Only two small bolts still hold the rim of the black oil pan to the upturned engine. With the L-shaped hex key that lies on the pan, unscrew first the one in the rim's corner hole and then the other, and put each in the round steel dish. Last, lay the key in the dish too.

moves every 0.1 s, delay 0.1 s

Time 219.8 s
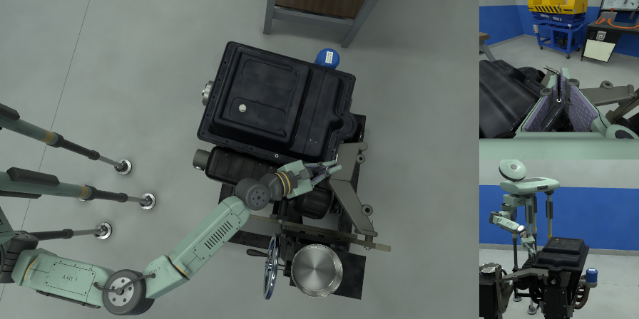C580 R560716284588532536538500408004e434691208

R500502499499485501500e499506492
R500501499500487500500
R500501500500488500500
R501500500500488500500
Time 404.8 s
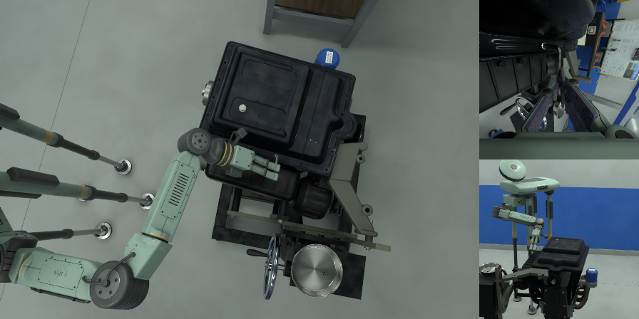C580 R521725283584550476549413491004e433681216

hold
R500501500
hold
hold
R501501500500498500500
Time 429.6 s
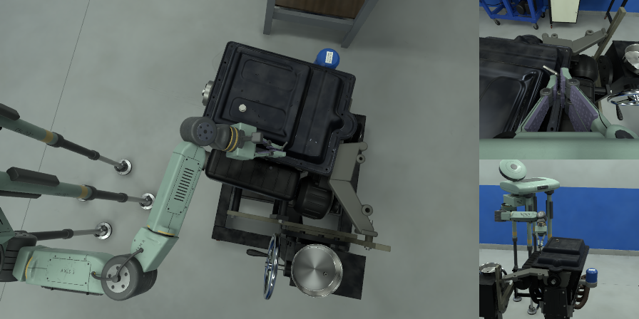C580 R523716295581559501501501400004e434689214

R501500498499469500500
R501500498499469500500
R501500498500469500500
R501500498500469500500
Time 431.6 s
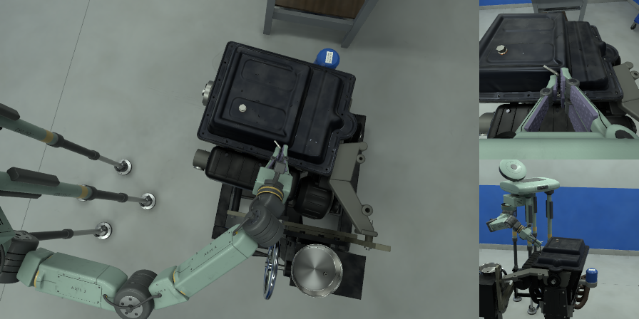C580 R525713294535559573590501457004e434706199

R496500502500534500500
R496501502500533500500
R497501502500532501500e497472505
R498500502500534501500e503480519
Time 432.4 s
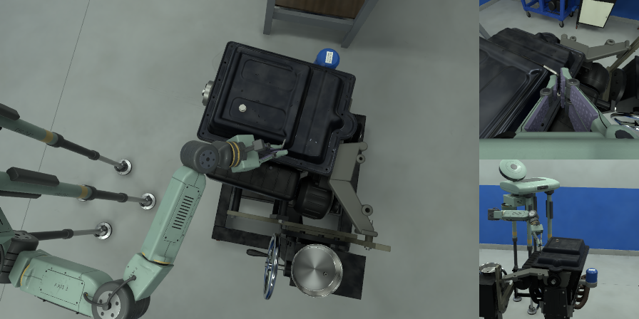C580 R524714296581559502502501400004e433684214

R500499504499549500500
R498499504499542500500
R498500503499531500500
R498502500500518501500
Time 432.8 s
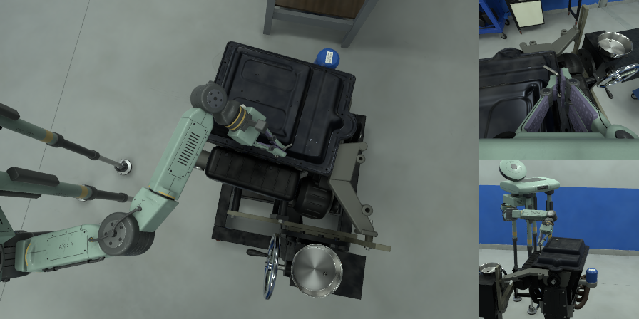C580 R524713297568558456446500416004e433686249

R498502500500509501500
R499501500
R500501501500501500500
hold
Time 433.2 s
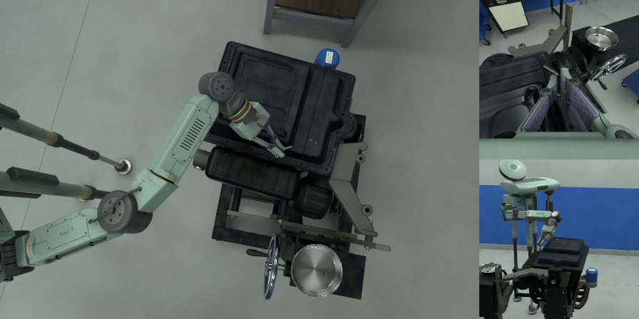C580 R524713297564559450439500421004e431687255

hold
R499503500
R499505500
R500505500
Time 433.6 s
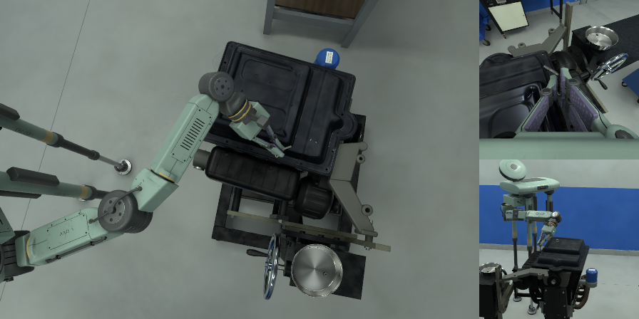C580 R523714297564559450439500421004e431688255

R500504500
R500504500
R500505500
hold
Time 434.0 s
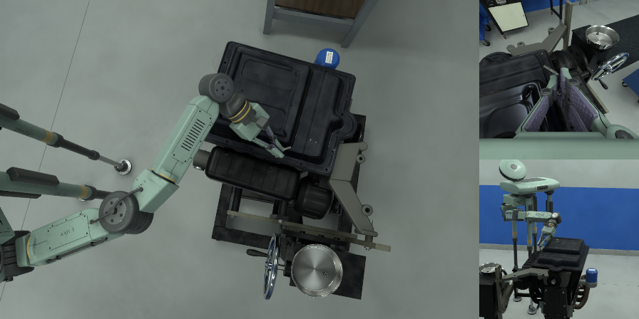C580 R524716297564558450439500421004e432688254

hold
R500501500500495501500
R500501500500490501500
R500501499500484501500
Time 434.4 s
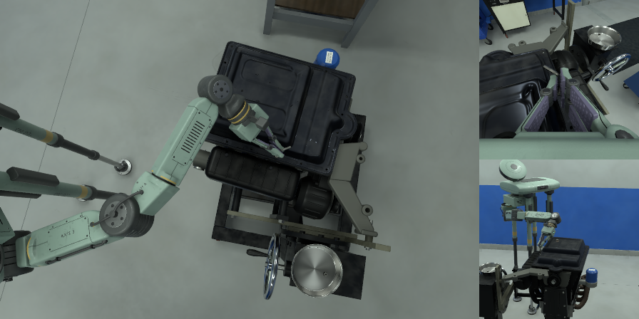C580 R524716297568558455445500417004e433687249

R499500499500478500500
R499500498501473500500
R500500497501471501500
R500500498500470501500
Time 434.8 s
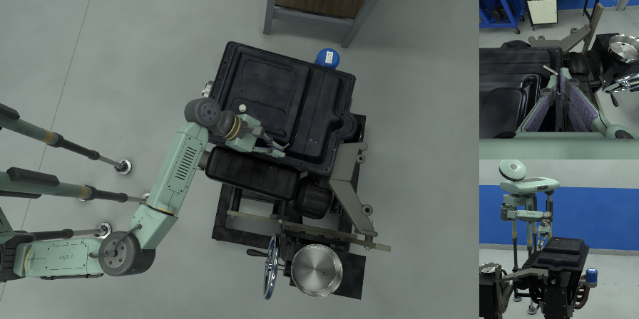C580 R523716296579559483478501402004e434684226

R500501498500469500500
R500501498500470500500
R501501498500469500500
R501501498499470500500
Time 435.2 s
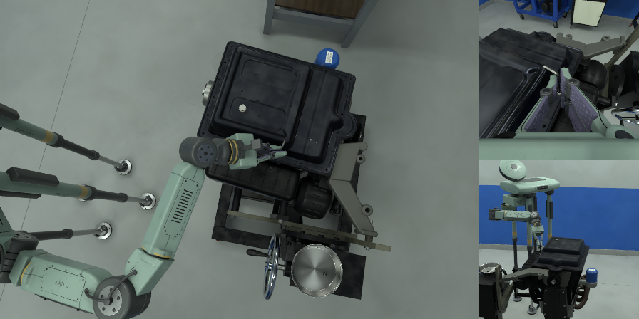C580 R523716295579558520524501403004e432687204

R501501498500470500500
R501501498500469500500
R502500498500470500500
R502500498500470500500
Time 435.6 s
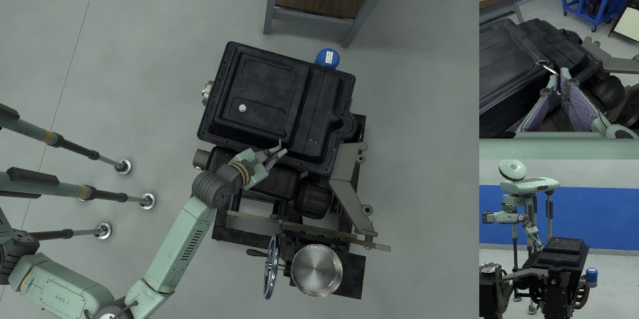C580 R524716294562558552563501423004e430695193

R503500499499469500500
R503500499499470499500
R503500499500470498500
R503500499501472498500
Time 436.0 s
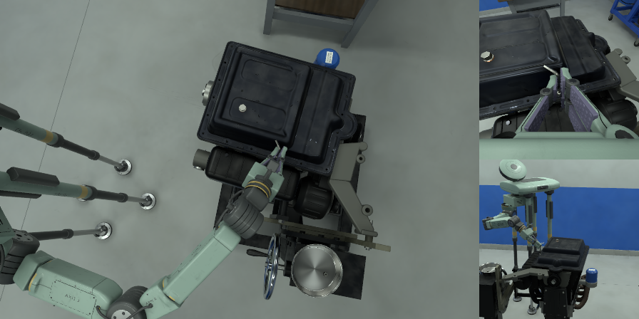C580 R524716293533559574591502459004e433706199

R503500500500474499500
R502500500500479499500
R501499501500485498500
R501496501500492498500
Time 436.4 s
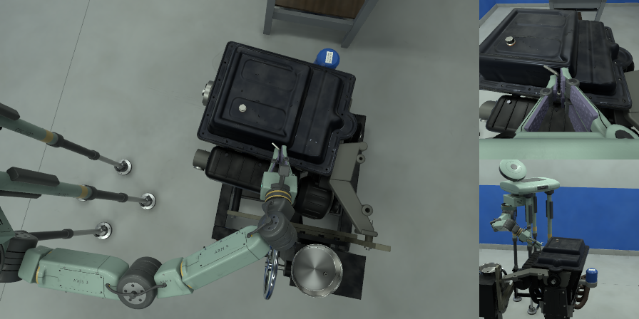C580 R525716293508557581599502489004e437704216

R501492501499499499500
R500491500499509499500
R499495500499517500500
R498499499500525500500
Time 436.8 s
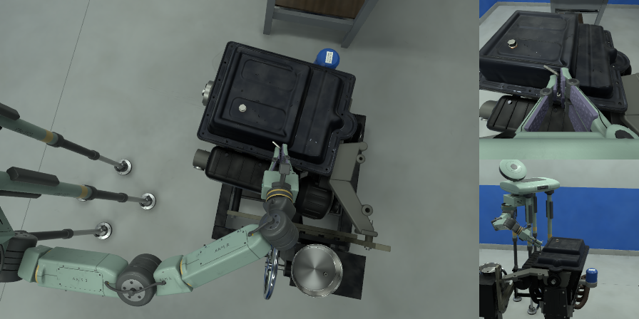C580 R525713293517558580598501479004e436704209

R498500501500530500500
R496500501500533500500
R496500501500533500500
R497501502500532500500
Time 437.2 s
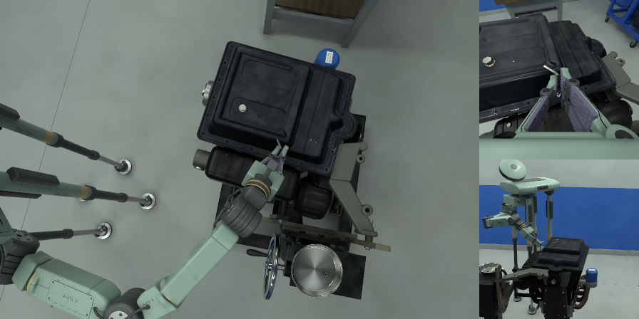C580 R524713294551558563578500437004e430697193

R497501502500532501500e494463505
R498500502500531501500e502485515
R499500502500538501500e510498530
R500500503500548501500
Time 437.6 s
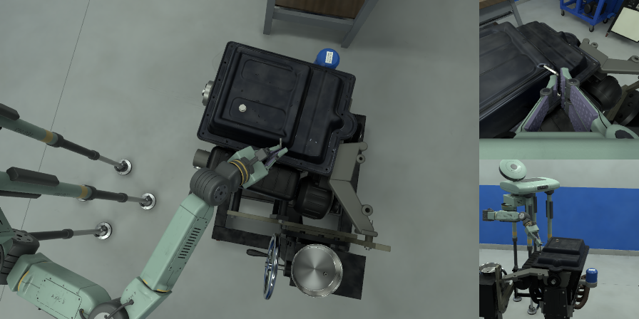C580 R523714295574559533540501408004e430688199

R501499504499554500500
R501498504499554499500
R500498504499550500500
R499500503499541500500
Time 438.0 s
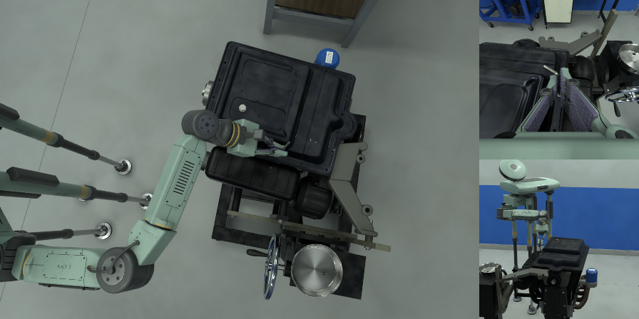C580 R524713296576559473466500406004e434684234

R498501502500530500500
R498502501500519500500
R498501500500510501500
R499502500
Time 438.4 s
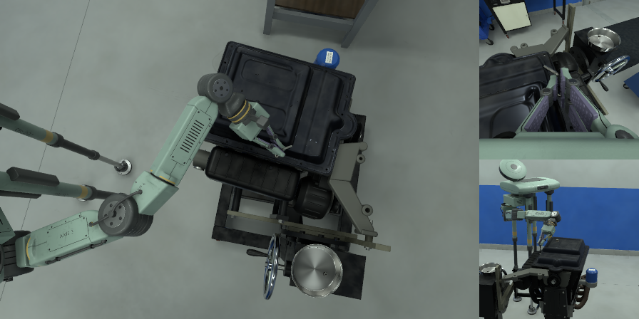C580 R524713297564559451439500421004e431687255

hold
R500501500500500500500
hold
R500501500
R500503499499500499500
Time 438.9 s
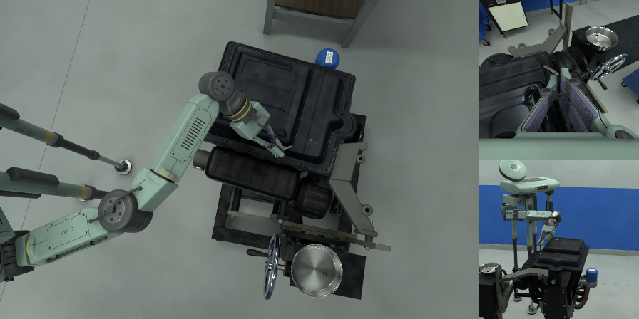C580 R524713297564559450439500421004e431688255

R500505499
R500505500
R499504500
R499504501
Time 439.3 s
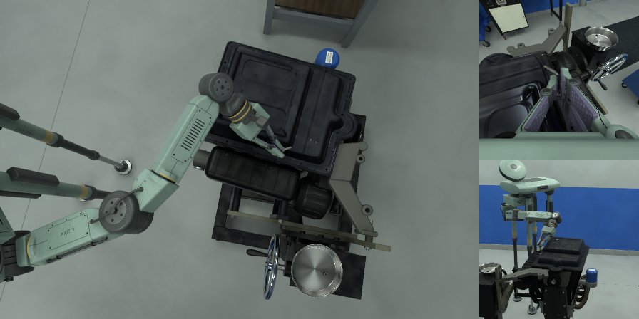C580 R524715297565557450439500421004e432688254

R500505500
hold
hold
R500503500
R500501501
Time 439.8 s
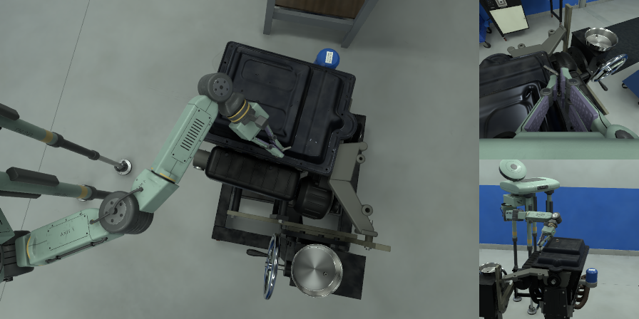C580 R523715297565557450439500421004e432688254

hold
hold
R500501500
R499501500
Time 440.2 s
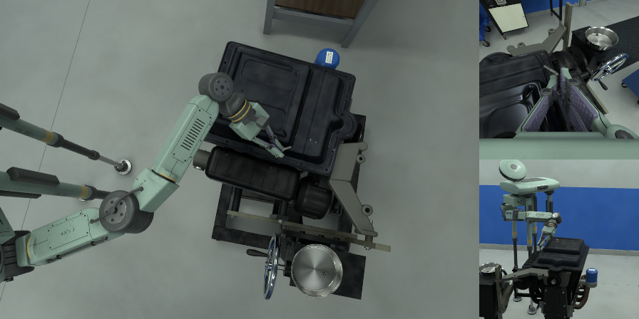C580 R524715297565557450439500421004e432688255

R499502500
R500503500
hold
hold
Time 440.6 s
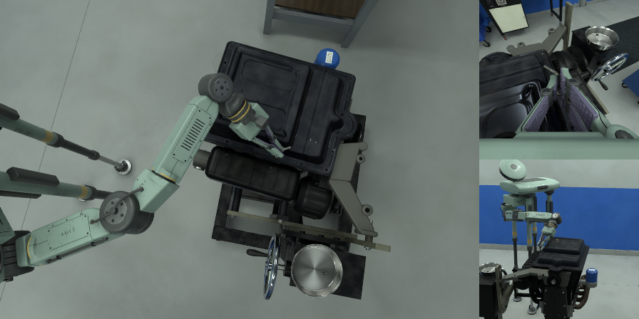C580 R523716297565557450439500421004e432689254

R500501500500495501500
R500500499500490501500
R500500498501484500500
R500500498501478500500
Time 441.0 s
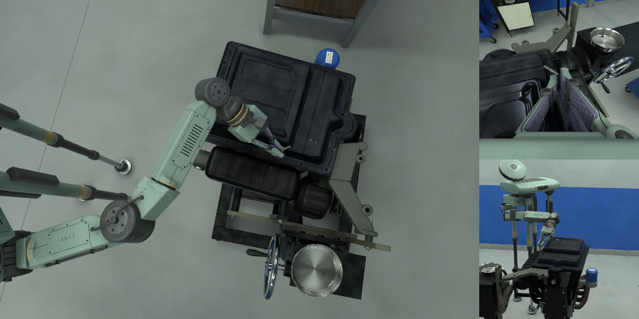C580 R523716297571558459450500414004e434686244

R500500498500473500500e503487443
R500500498500471500500
R500500498500470500500
R500500498499470500500
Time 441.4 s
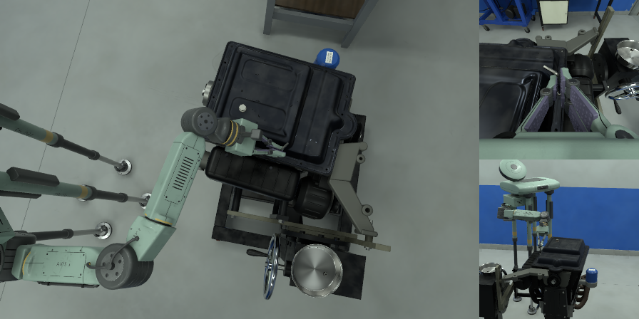C580 R523716296581557492489501401004e434683220

R501500497499469500500
R501500497500470501500
R501500497500470501500
R501500498499469500500
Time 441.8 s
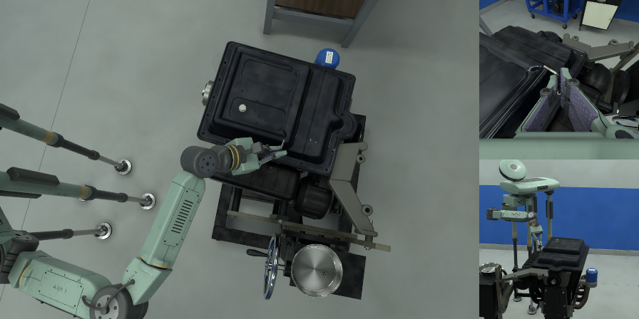C580 R523716295576558529535501406004e430687200

R501500498499470500500
R502500498500470500500
R502500498500470499500
R503500498500470499500
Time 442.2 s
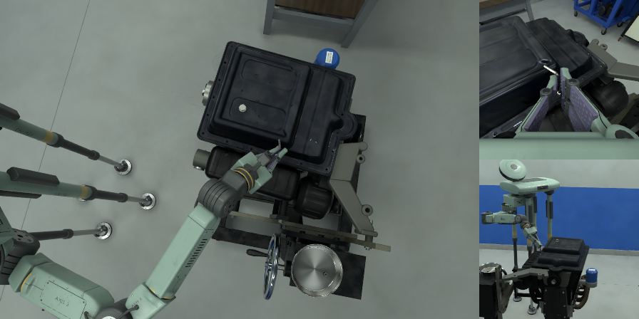C580 R524716294556558559572501430004e430697192

R503499498500469499500
R503499498500470499500
R503500499500471498500
R503500499500474498500
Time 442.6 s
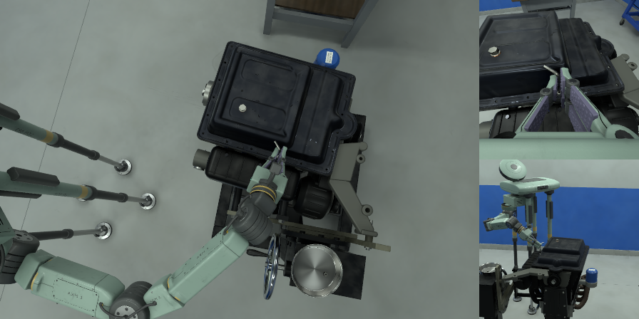C580 R525716293525558578595502469004e435707202

R503500500500480498500
R502499500500485499500
R501496501499492499500
R501492501499499498500
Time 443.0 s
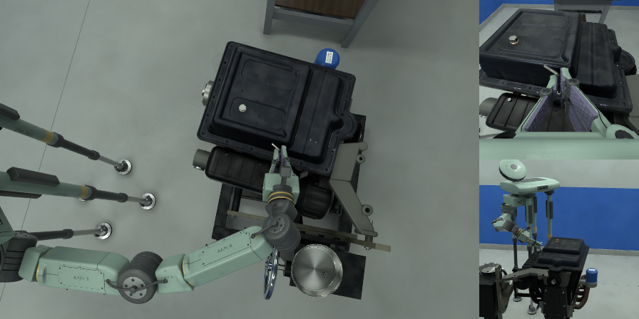C580 R525715293506557582600502492004e438703218

R500492500499509498500
R499496499500517500500
R498498500500525500500
R497499501500530500500
